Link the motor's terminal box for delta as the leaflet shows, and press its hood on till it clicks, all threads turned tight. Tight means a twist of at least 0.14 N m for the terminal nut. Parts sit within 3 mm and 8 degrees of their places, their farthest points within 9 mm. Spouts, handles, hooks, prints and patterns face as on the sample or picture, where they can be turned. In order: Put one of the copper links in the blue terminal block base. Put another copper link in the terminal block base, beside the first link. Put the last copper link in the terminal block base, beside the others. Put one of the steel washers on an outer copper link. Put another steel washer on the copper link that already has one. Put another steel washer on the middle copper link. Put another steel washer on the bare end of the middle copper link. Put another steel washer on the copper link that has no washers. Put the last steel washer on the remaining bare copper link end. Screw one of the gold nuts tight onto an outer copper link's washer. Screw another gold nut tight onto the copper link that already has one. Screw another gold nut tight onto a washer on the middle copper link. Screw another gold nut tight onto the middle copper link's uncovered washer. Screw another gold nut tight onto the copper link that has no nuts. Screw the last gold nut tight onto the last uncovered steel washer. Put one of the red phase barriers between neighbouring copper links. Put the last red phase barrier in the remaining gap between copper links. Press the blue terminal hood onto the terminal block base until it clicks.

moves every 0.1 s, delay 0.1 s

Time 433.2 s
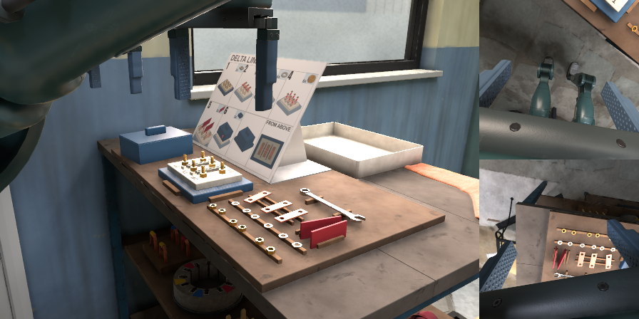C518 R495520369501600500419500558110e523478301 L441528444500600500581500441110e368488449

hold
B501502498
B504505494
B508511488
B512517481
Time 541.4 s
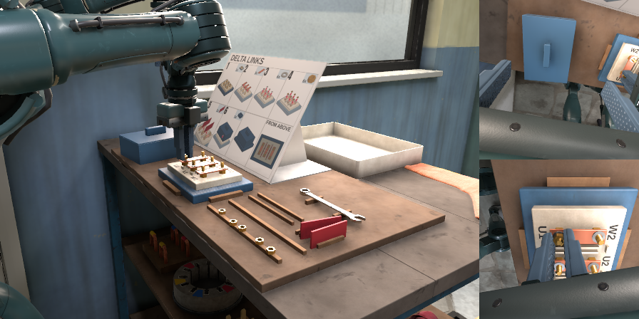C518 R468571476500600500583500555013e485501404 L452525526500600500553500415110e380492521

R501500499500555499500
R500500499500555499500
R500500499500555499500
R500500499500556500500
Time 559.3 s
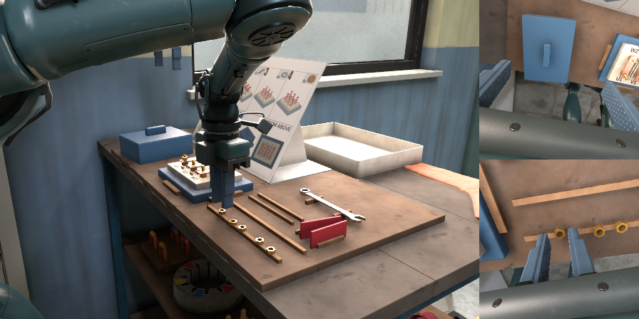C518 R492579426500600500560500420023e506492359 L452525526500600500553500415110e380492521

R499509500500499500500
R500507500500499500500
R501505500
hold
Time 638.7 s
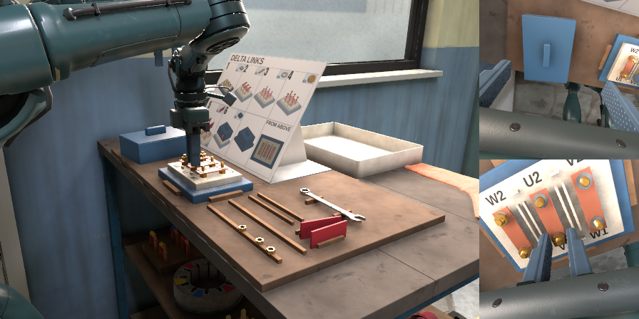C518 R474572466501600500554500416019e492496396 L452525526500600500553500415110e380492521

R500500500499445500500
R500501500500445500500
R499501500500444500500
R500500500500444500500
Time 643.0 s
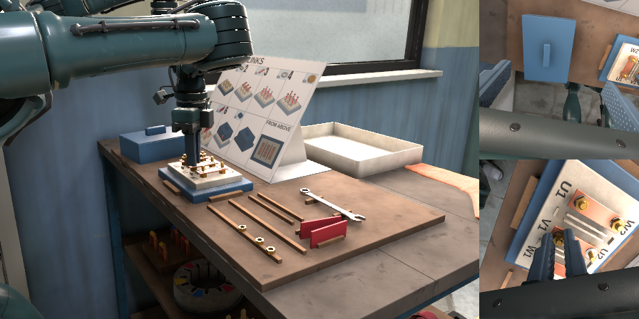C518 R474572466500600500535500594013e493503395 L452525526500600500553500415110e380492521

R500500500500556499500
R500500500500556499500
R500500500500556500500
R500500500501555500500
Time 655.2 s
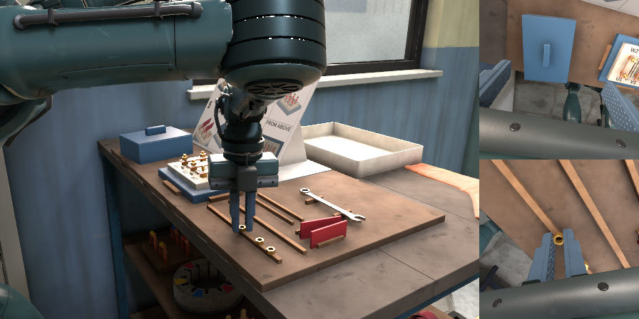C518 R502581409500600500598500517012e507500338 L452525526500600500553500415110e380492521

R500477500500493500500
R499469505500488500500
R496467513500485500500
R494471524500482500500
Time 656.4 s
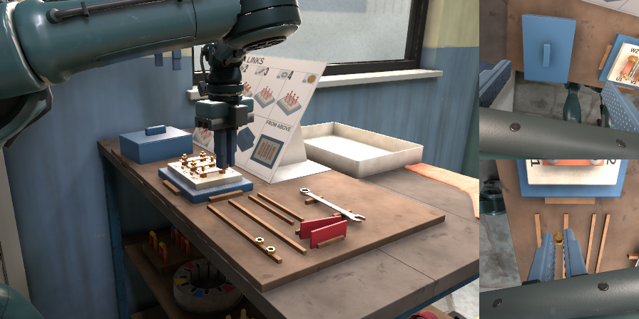C518 R492564444500600500565500576012e503495374 L452525526500600500553500415110e380492521

R488500546501480500500
R490500543500482499500
R490501540500483499500
R491503533501485500500
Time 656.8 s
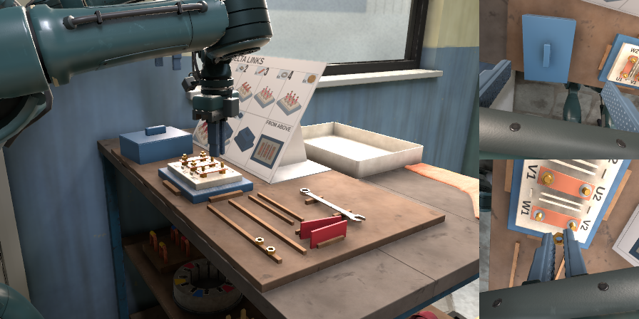C518 R487564463500600499542501591012e495498391 L452525526500600500553500415110e380492521

R493505526501488500500
R496507517501492500500
R499508508500495500500
R501506502
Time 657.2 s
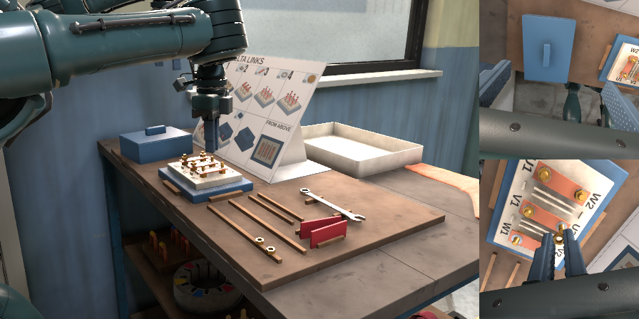C518 R484566472500600500528500596012e491501398 L452525526500600500553500415110e380492521

R500503499
hold
hold
hold
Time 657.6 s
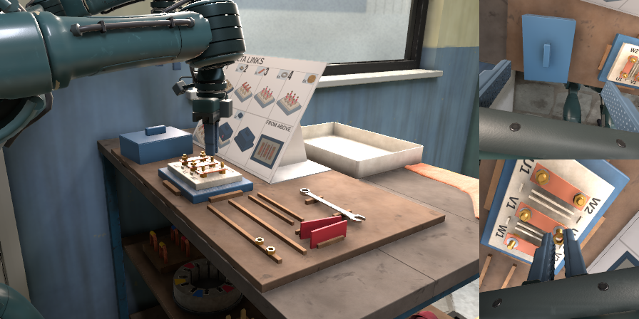C518 R484567472500600500526500597012e491502398 L452525526500600500553500415110e380492521

R501501500
R501503500
R500504500
R500505500
R500506500
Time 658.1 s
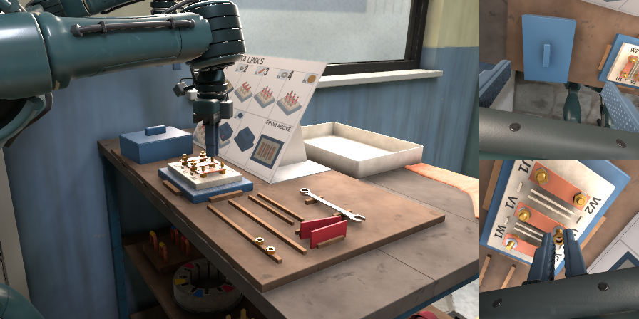C518 R484568472500600500526500597012e491503398 L452525526500600500553500415110e380492521

R500506500
R500506500
R500504500
R500500500
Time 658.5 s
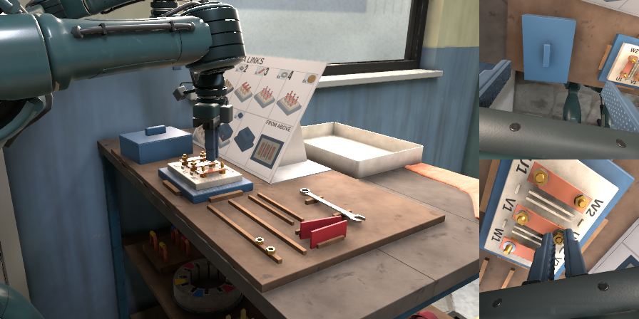C518 R484570472500600500526500597012e491504398 L451525526500600500553500415110e380492521

hold
hold
hold
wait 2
R500500500500511499500
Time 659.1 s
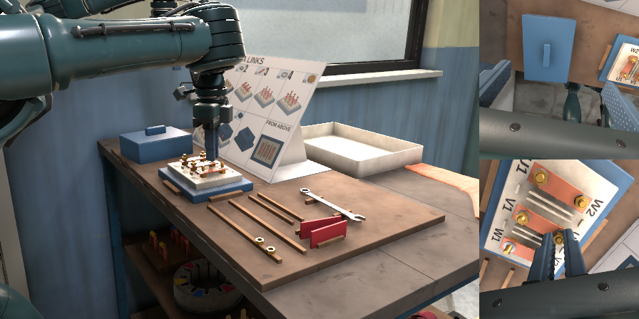C518 R484570472500600500526500597012e491504398 L452525526500600500553500415110e380492521

R500500500500524499500
R500500500500539499500
R500500500500549499500
R500500500500554499500
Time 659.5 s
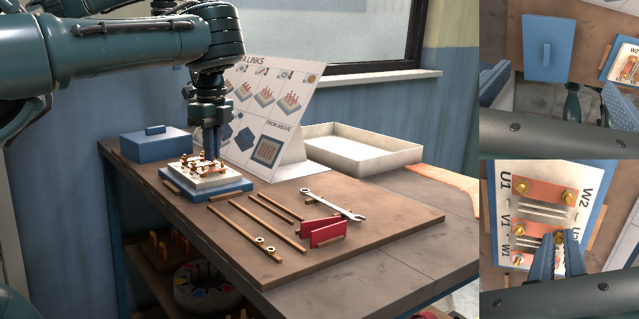C518 R484570472500600500570500572012e490503399 L452525526500600500553500415110e380492521

R500500500500555499500
R500500500500555499500
R500500500500556499500
R500500500500555499500
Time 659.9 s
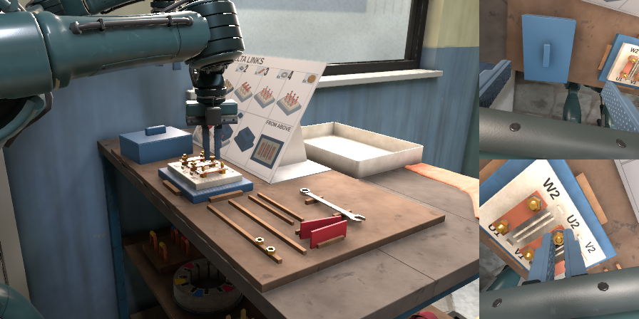C518 R484571472500600499600500500012e490502399 L452525526500600500553500415110e380492521

R501500500500554499500
R501500500500555499500e498492500
R501500500500556499500
R501500500500556499500
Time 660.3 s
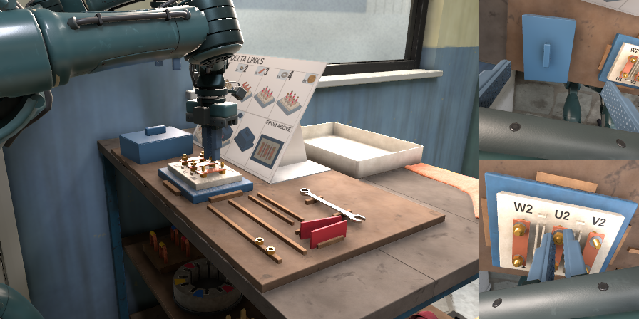C518 R484571472499600499570500429012e489499399 L452525526500600500553500415110e380492521

R501500500500556499500
R501500500500556499500
R501500500500555499500
R501500500500556499500
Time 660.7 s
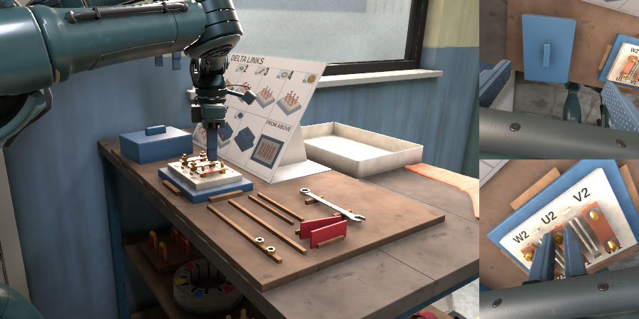C518 R484571472499600500498500400012e489497400 L452525526500600500553500415110e380492521

R501500500500556499500
R501500500500556499500
R501500500499553499500
R501500500500544499500e496492503
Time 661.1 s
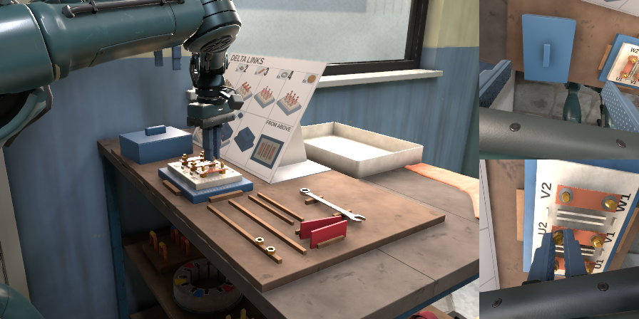C518 R484571472499600500427499432012e488495400 L452525526500600500553500415110e380492521

R501500500500533500510
R501499500500518500507
hold
hold
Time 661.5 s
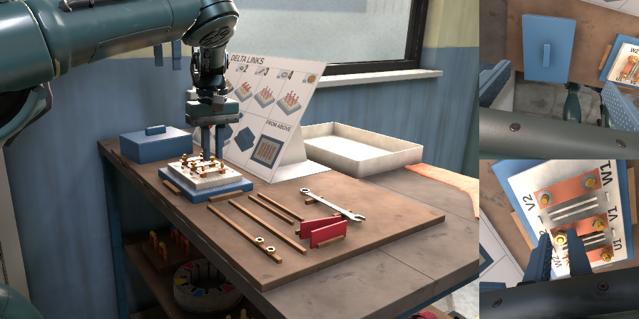C518 R484570472499600500410499457019e487493400 L452525526500600500553500415110e380492521

R499501500500498500500
R500501500500488500500
R500500500500476500500
R500500500500462500500
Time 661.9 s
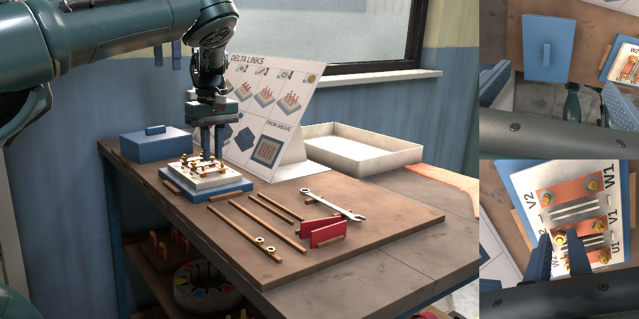C518 R484571472499600500418500443019e487494400 L452525526500600500553500415110e380492521

R500500500500451500500
R500500500500446500500
R500500500500445500500
R500500500500444500500
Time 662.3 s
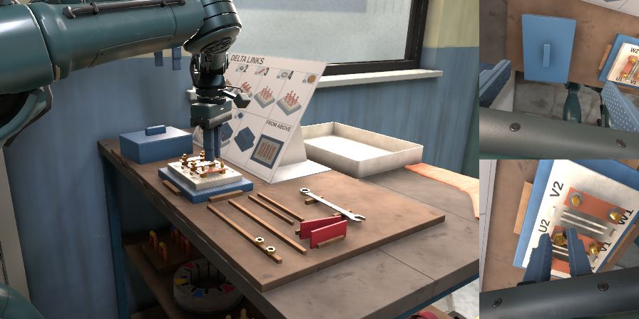C518 R484571472499600500479500402019e489497400 L452525526500600500553500415110e380492521

R500500500500445500500
R500501500500444500500
R500500500500444500500
R500500500500445500500
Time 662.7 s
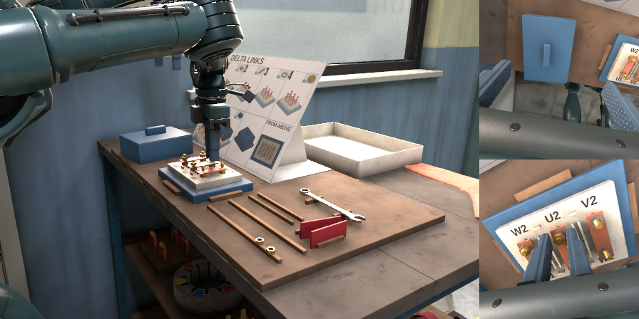C518 R484571472500600500556500417019e489499399 L452525526500600500553500415110e380492521

R499500500500445500500
R500500500500444500500
R500500500500444500500
R500500500500445500500
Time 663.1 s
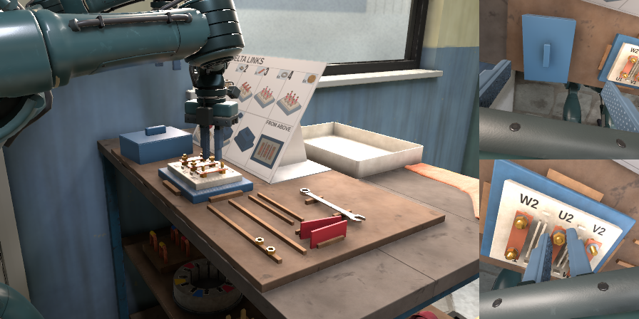C518 R484570472500600500599500483019e490501399 L452525526500600500553500415110e380492521

R500501500500445500500
R500500500500444500500
R500500500500444500500
R500500500500444500500
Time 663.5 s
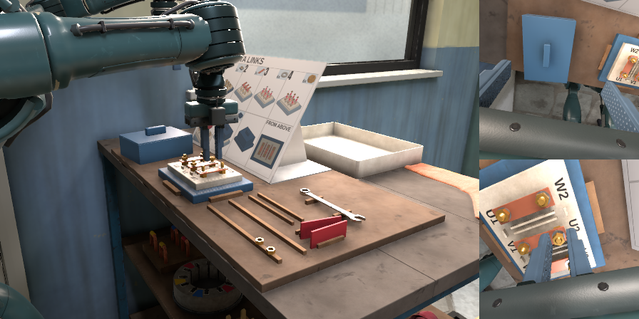C518 R484571472500600500586500551019e490503399 L452525526500600500553500415110e380492521

R500500500500444500500e500500501
R500500500500445500500
R500500500500445500500
R500500500500444500500
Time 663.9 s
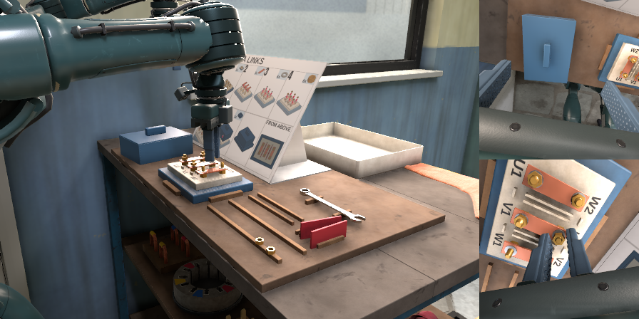C518 R484571472500600501514499599019e491504398 L452525526500600500553500415110e380492521

R499500500500444500500
R500500500500444500500
R500500500499446500500
R500500500499455500500
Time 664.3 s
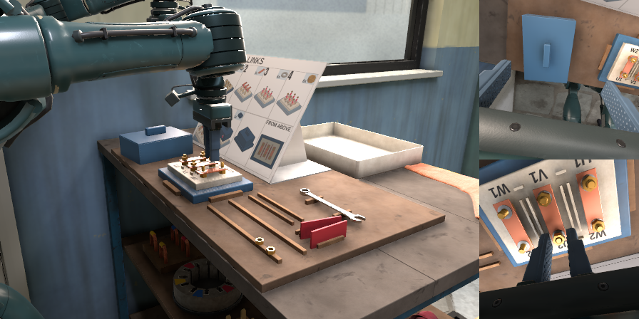C518 R484571472500600501438500579019e491505398 L452525526500600500553500415110e380492521

R500500500500468500500
R500500500500483500500
R500500500500494500500
hold
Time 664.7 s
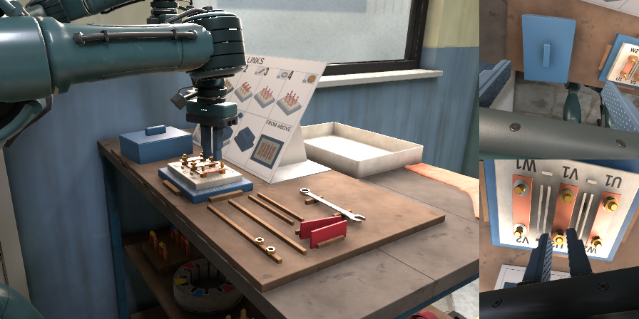C518 R484571472500600500417500556019e491506398 L452525526500600500553500415110e380492521

R500500500500500500489
hold
hold
hold
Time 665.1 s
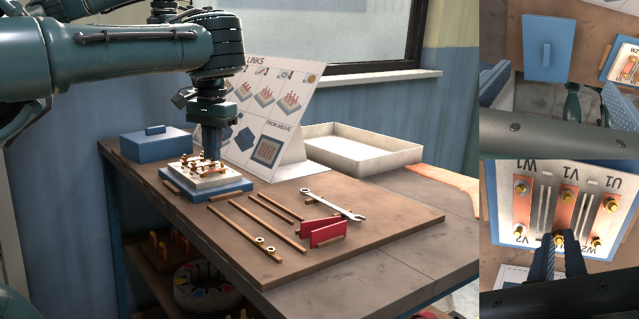C518 R484571472500600500417500556012e491506398 L452525526500600500553500415110e380492521

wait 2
R500500500500512500500
R500500500500525500500
R500500500500538500500
R500500500500549500500
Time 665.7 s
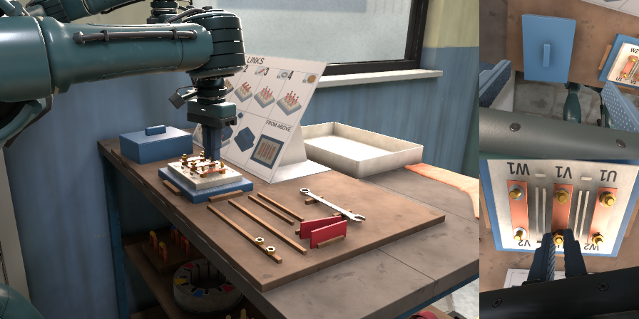C518 R484571472500600500433500574012e491506398 L452525526500600500553500415110e380492521

R500500500500554500500
R500500500500555500500e499495501
R500500500500555500500
R500500500500555500500
